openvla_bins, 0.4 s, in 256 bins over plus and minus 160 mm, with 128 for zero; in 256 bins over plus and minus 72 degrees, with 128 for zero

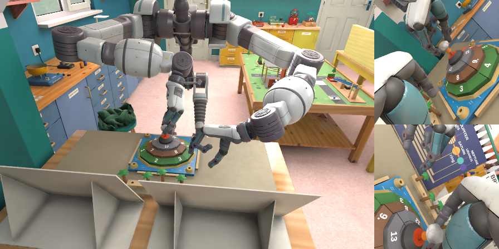R -84 7 943, -44 81 37, 14 48 -87, 18, tips 21 33 153, 22 85 154, 9 56 79. L 52 111 845, -45 80 40, 83 54 -15, 40, tips 21 -17 153, 21 -99 155, 9 -55 92. Base. Camera 648, 0 -85 -52

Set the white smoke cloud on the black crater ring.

127 131 129 127 128 128 5 128 128 128 128 128 128 128 128 128 128 128 128 128 128 128 85 128 128 128 128 128 128 128 128 128 128 128 128
